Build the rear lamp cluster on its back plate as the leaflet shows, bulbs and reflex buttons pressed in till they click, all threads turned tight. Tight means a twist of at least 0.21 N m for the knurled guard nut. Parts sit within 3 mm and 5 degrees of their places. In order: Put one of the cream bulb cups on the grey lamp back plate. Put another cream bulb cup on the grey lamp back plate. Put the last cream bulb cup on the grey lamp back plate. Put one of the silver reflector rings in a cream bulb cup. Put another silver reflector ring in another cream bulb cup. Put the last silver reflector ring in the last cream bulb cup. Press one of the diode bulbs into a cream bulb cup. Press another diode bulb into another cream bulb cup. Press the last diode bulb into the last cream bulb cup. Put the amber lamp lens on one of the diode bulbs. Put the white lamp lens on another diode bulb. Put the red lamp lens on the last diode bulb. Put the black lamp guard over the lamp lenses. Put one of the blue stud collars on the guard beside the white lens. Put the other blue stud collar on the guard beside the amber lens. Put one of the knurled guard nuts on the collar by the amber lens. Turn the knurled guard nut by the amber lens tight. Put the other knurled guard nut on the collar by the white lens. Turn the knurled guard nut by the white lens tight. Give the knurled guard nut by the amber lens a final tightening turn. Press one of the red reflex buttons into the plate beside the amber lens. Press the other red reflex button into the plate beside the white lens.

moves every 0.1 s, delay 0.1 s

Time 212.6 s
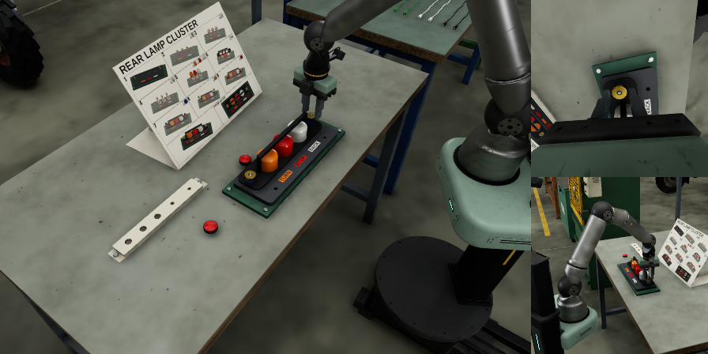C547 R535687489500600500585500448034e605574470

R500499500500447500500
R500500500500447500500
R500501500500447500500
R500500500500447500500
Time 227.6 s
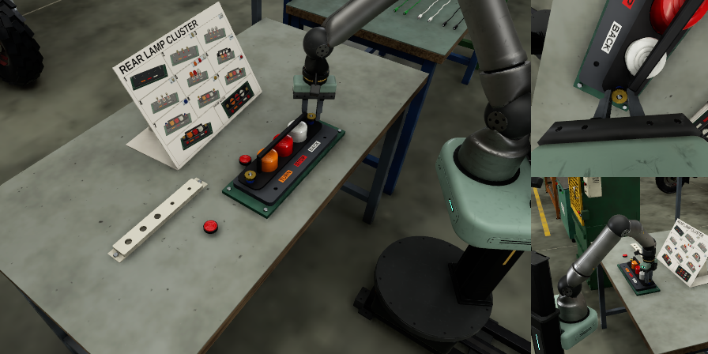C547 R535692489500600500402500520027e609581494

R501500500501554500500
R501500500500553500500
R501500500500553500500
R501500500500553500500
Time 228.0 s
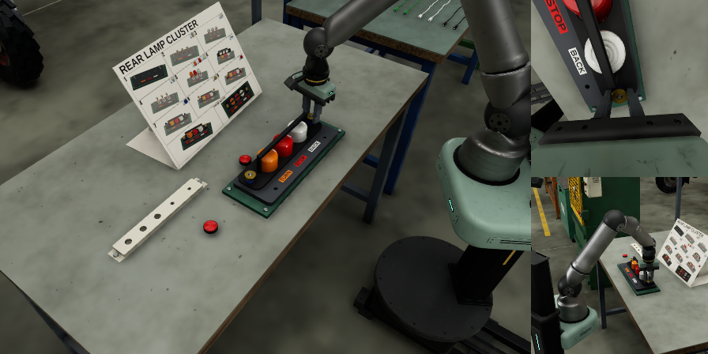C547 R535692489500600500447500585027e607578486

R501500500500553500500
R501500500500553500500
R501500500500553499500
R501500500500553499500
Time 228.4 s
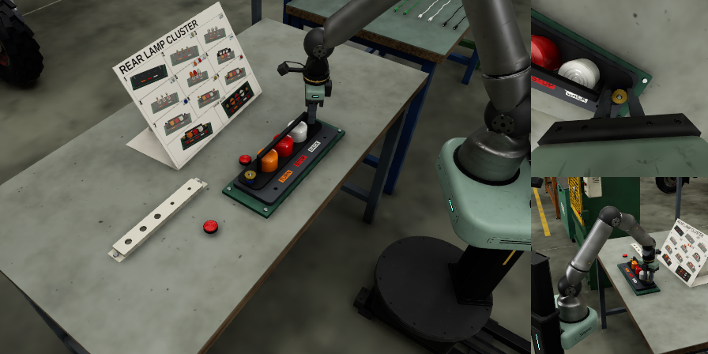C547 R535692489499600500525500597027e605576479

R501500500500553500500e497498489
R501500500500553500500
R501500500500553500500
R501500500500553500500
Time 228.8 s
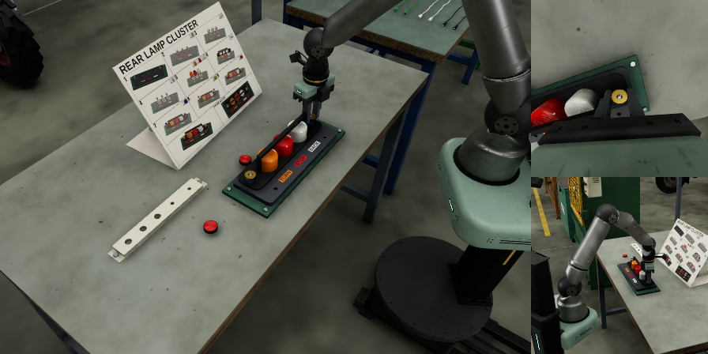C547 R535692489500600500587500548027e603575473

R501500500500553500500
R501500500500553500500
R501500500500553500500
R501500500500553500500
